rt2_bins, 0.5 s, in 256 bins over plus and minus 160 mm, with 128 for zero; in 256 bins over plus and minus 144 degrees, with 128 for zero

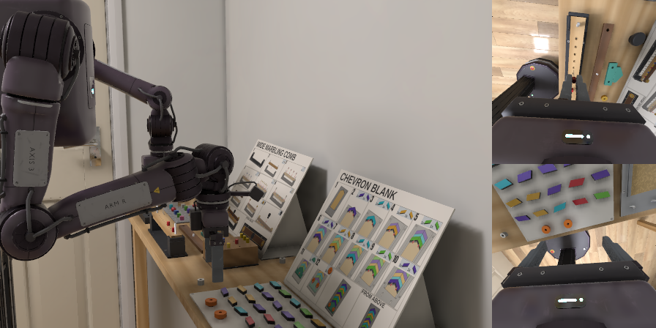R 360 -104 124, 0 0 -100, 0 -100 0, 110. L 284 515 133, 0 0 -100, 99 16 0, 8. Base. Camera 229 -1284 531, 16 97 -17, 99 -17 -1

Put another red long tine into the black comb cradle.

0 128 128 128 128 128 128 0 127 128 114 128 128 128 255 128 128 128
